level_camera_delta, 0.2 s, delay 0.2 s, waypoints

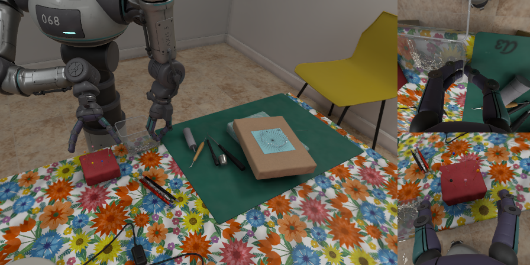R -203 433 457, 28 57 -77, -94 -1 -35, 83, tips 0 -51 96, 8 49 97, -8 49 97. L -68 452 516, -11 99 -12, 86 16 49, 0, tips 0 4 96, 8 -4 96, -8 -4 97. Camera 471, 5 64 76, 100 -7 0

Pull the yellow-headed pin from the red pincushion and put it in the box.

R500500500500500500500t500500500i500499500m500500500 L507489494500500500500t500485492i500512493m500513493
